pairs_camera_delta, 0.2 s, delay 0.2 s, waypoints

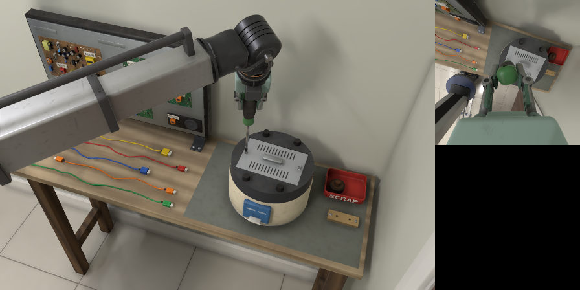R 74 -98 997, 1 40 92, 100 1 -2, 32. Base. Camera 986, 0 -68 -73

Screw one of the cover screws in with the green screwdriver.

position x=+2 y=-1 z=+1 rotation rx=+0.4 ry=-25.4 rz=-27.5 grip=-32 | base forward=+0 left=+0 turn_left=+0.0
